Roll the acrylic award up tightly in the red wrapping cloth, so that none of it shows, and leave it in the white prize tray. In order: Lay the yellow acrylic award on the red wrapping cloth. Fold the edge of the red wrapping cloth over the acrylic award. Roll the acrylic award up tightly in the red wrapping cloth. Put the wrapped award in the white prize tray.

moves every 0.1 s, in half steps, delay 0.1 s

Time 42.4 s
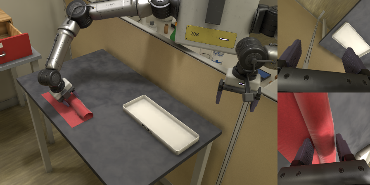C537 R425713513532591527569458559052e434623562 L580640424500600500406500533094e661604425

R498498504458500553500
R500496502452500558500
R502498502456500553500
R504500500459500549500
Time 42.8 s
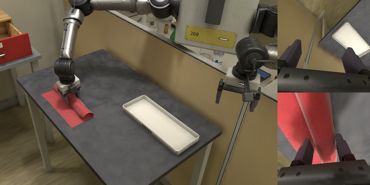C537 R425712513496600498576505565052e436614577 L580640424500600500406500533094e661604425

R502502500463500545500
R502502500464500540500
R500502500470500534469
R500502498479500527500
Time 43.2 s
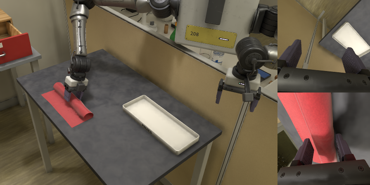C537 R426713514469591473570541559052e437611582 L580640424500600500406500533094e661604425

R500500498486500518500
hold
R496500500502500498500
R494498499513500486500
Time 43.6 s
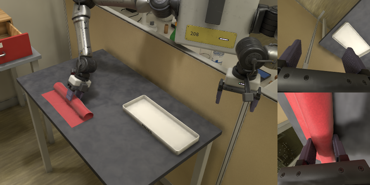C537 R426713513464588469567547557039e437612582 L580640424500600500406500533094e661604425

R492496497521500475500
R489496495528500467500
R491496493530500462500
R491496491533500458500
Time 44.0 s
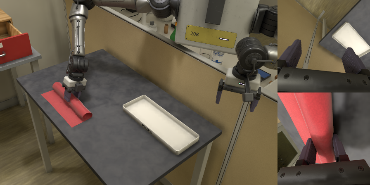C537 R424712513482597485574523563039e436612580 L580640424500600500406500533094e661604425

R491498491541500451500
R491500489544500445500
R490500487544500445500
R493502489539500451500e494544416
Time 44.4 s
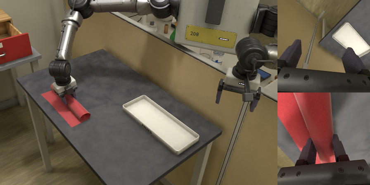C537 R422712510518597515574476563039e434621567 L580640424500600500406500533094e661604425

R495504493530500462500
R496502496521500475514
R498504500514500484500
R500502500504500498500
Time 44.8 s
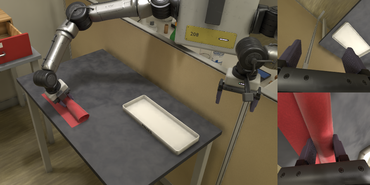C537 R421713509537587531567451556039e435627555 L580640424500600500406500533094e661604425

R500500502489500513500
R498498504475500531500
R498498504461500549500
R500498502452500560500
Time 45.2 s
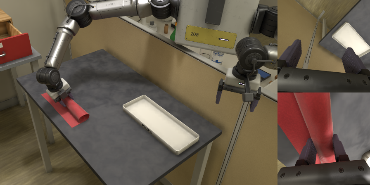C537 R421713509520597517574474562045e434622565 L580640424500600500406500533094e661605425

R502498502452500558500
R502500502456500553500
R502500500459500549500
R502502500465498542500
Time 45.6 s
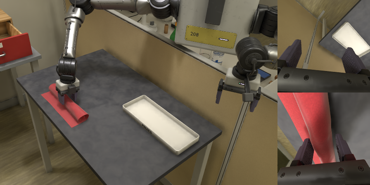C537 R421712510478596482573528562053e436614578 L580640424500600500406500533094e661605425

R502502498468498536469
R500502498477500527500
R500500498484500518500
hold
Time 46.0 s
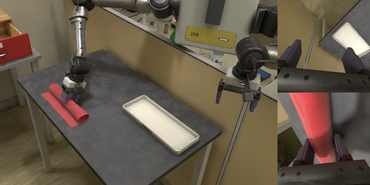C537 R421712509463587468566549556039e436613581 L580640424500600500406500533094e661605425

R500502502500500500500
R496502500511500489500
R494500497520500478500
R491498495529502469500
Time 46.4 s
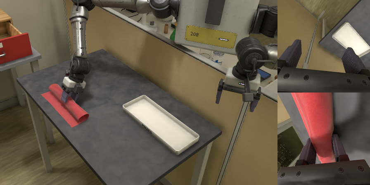C537 R421712509469591474569541559039e436613580 L580640424500600500406500533094e661605425

R491498493532502462500
R489498493535500456500
R489500491542500449500
R489502489546500442500
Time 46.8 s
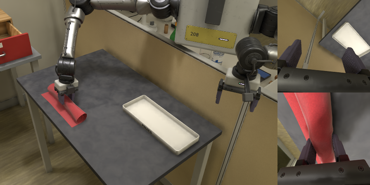C537 R419712508497600499577503564038e435617573 L580640424500600500406500533094e661605425

R490504487544500443500e494548408
R493506489539500451500e497546404
R495506493530498462500
R498506496521500473514
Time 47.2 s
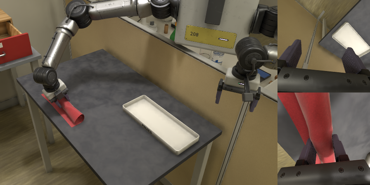C537 R417712506531591526570459559038e435626555 L580640424500600500406500533094e661605425

R500506498514500484500
R502504498504500496500
R502502500489500513500
R498500504475500531500
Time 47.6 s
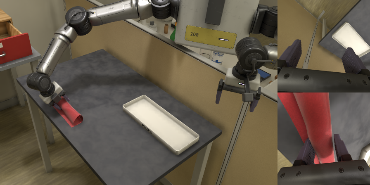C537 R417713505534589529568455558052e435628552 L580640424500600500406500533094e661605425

R496496504461500549500
R498496502452500558500
R502498502450500560500
R504502502452500558500
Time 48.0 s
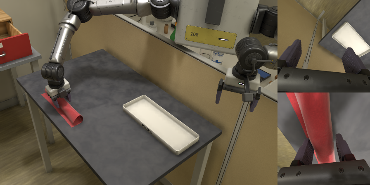C537 R416712506493600495576508564052e435618570 L580640424500600500406500533094e661605425

R504502500458500551500
R504502500463500543500
R502502498470500534469
R500500498479498525500
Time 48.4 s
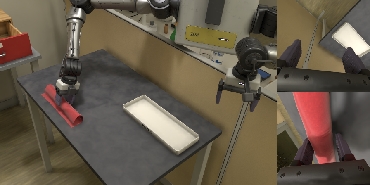C537 R417713506466590471569544558052e436615578 L580640424500600500406500533094e661605425

R500500498488498515500
hold
R498500500498500502500
hold
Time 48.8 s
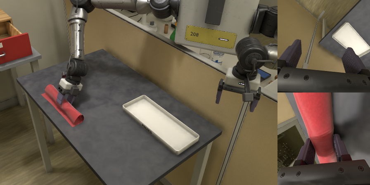C537 R417713506462587467566550556040e436615579 L580640424500600500406500533094e661605425

hold
hold
hold
R498502500509502491500
R494500499520502480500
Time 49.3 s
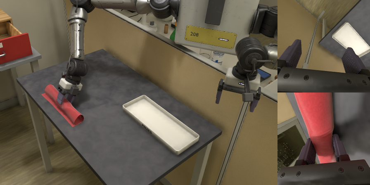C537 R417713506464588469567548557040e436615578 L580640424500600500406500533094e661605425

R491498495529500469500
R491498495532500462500
R491500493537500455500
R489500491544500447500
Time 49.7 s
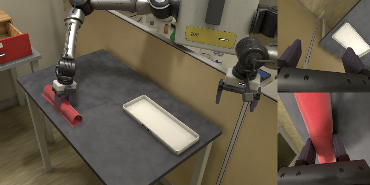C537 R415712505487599490575516564040e435617573 L580640424500600500406500533094e661605425

R489502489550500440500
R491504489548500442500e496548392
R493504491541500451500e502546395
R493504493530500464500
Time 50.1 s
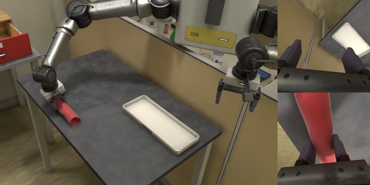C537 R413712502526594522572466561040e434626554 L580640424500600500406500533094e661605425

R496504496521500473513
R498504498512500485500
R500504498504500498500
R500504500492500515500
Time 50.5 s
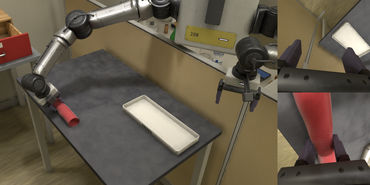C537 R412712502537587531566451557040e436631545 L580640424500600500406500533094e661605425

R500502502476500533500
R500502504461500549500
R498500504450500560500
R500498502449500562500
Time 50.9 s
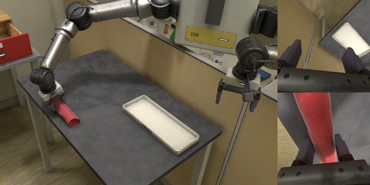C537 R412713502503600504576495565053e434623562 L580640424500600500406500533094e661605425

R504498502448500560500
R506500499456500551500
R504502500461500543469
R502502498470498534500
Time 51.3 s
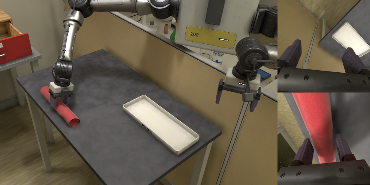C537 R413713502473594478571535560053e435617574 L580640424500600500406500533094e661605425

R502500498479498525500
R500500498488500515500
hold
hold
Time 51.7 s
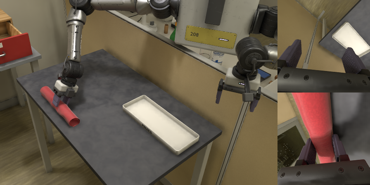C537 R413713502462587468566550556039e436616576 L580640424500600500406500533094e661605425

hold
hold
R498474500
R500444500
R508414497
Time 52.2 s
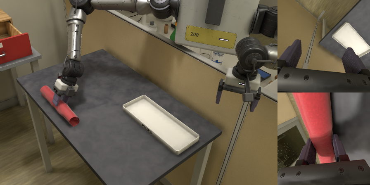C537 R413708502462587468566550556039e436614579 L580640424500600500406500533094e661605425

R521404494
R551418486
R578446477500500498500
R598474473502500498500
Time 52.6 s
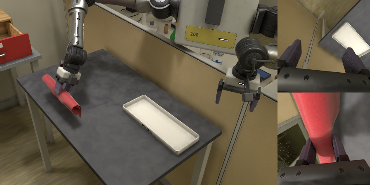C537 R422692500462587468566549556039e437608584 L580640424500600500406500533094e661605425

R605490470
R607500470
R605502470500500498500
R605502472502500498500
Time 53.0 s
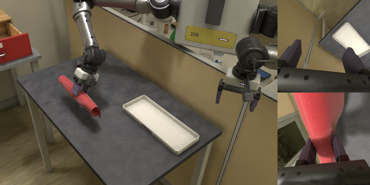C537 R444691494463587469567548556039e435614577 L580640424500600500406500533094e661605425

R605500472e489540441
R605500470502498498500e492542428
R605500470
R607502472
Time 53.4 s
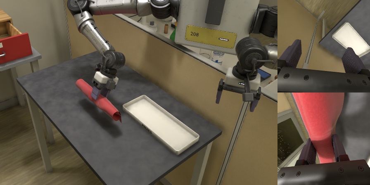C537 R466691489464588470567547558039e434623563 L580640424500600500406500533094e661605425

R607500472502500498500
R607500470
R605500470
R605500472
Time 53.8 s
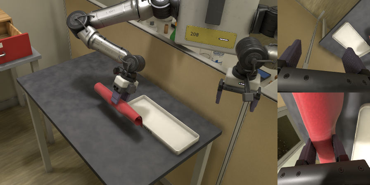C537 R488692483465589470567546558039e438637543 L580640424500600500406500533094e661605425

R605500472502500498500e546562390
R607500472e556558389
R603502470e565556396
R594516473e567556414
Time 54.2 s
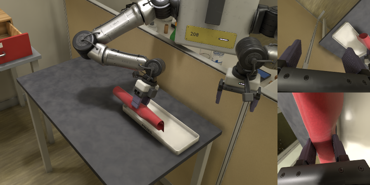C537 R510692478466589471568545558039e450649521 L580640424500600500406500533094e661604425

R578532479502500498500e561550437
R549546488
R524548495
R504532500
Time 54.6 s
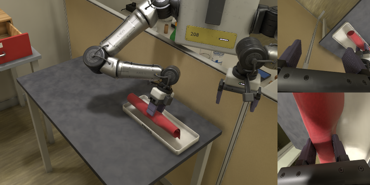C537 R522700475467590472568543559039e459658513 L580640424500600500406500533094e661605425

R500512502
hold
hold
hold
hold
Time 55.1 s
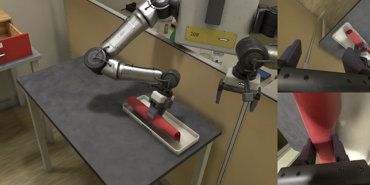C537 R522702475467590472568543559039e459659514 L580640424500600500406500533094e661605425

hold
R507514505498500502500
R515530512
R524536519
R527530521
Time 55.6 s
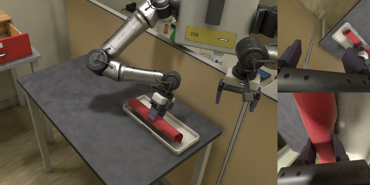C537 R525708478466590471568544558039e462662514 L580640424500600500406500533094e661605425

R527526521
R524524519500500500514
R515516512
hold
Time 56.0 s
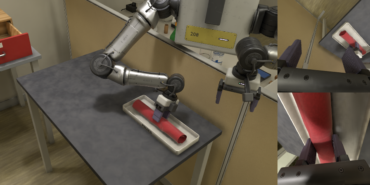C537 R529712481466590471568545558039e465666515 L580640424500600500406500533094e661605425

R500502502
hold
hold
hold
hold
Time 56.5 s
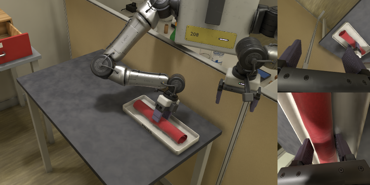C537 R529712481466590471568544558053e465666515 L580640424500600500406500533094e661605425

R507474505
R513446511502500498522
R504422502507500489500e486470480
R486412487514500482500e460430468
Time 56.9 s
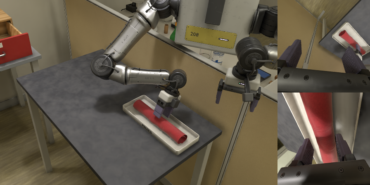C537 R531703483469591473569541559053e465664513 L580640424500600500406500533094e661605425

R467408474519500476500e440394469
R460412468523500473500e438396487
R465426472521500475500
R473444479516500482500
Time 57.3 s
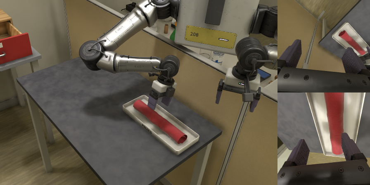C537 R523684476487598488575518564075e454646509 L580640424500600500406500533094e661605425

R487470489509500491500
hold
hold
hold
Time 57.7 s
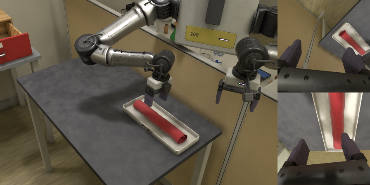C537 R522681476489599491575514565075e452643510 L580640424500600500406500533094e661605425

hold
hold
hold
hold
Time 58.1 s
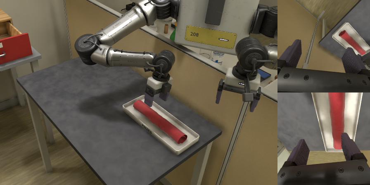C537 R522681476489599491575514565075e452643510 L580640424500600500406500533094e661605425

hold
hold
hold
hold
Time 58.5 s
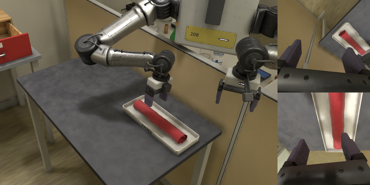C537 R522681476489599491575515565075e452643510 L580640424500600500406500533094e661605425

done
